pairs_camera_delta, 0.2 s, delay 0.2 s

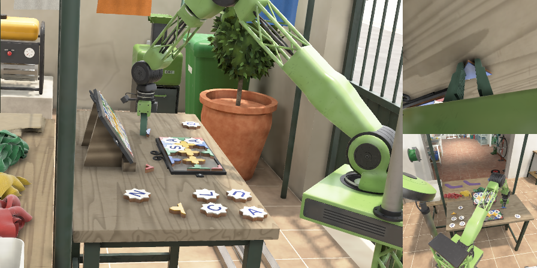R -219 3 2327, -9 95 29, -1 -29 96, 21. Base. Camera 699, 9 -95 -29

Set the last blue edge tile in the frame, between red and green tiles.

position x=+1 y=-8 z=-3 grip=-12
